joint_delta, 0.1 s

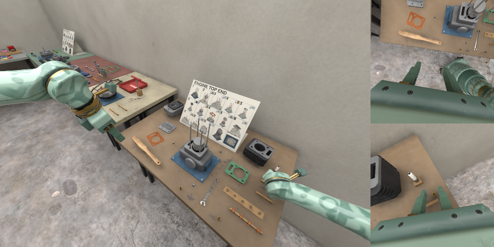R joints 31 56 -61 106 39 -102 -36, 435 -416 42, 39 -55 -73, -82 -57 -1, 29. L joints 120 56 -115 112 -104 77 -13, 485 239 301, 19 -18 -96, -70 -72 0, 55. Torso joints 337. Base. Head 0 41. Camera 151 0 641, 75 0 -66, 0 -100 0

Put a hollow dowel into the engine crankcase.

R498498498495494506500500
